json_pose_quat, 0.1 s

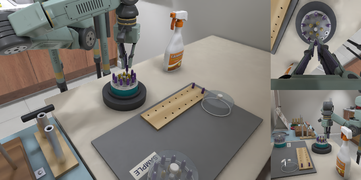R 496 129 134, 0 0 -100, -60 -80 0, 9. Base. Camera 1065 -94 456, -73 34 -60, 40 92 2
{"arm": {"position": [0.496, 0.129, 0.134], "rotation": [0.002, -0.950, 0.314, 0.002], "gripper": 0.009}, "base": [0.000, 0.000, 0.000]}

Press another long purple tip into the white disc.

{"arm": {"position": [0.497, 0.129, 0.131], "gripper": 0.000}}
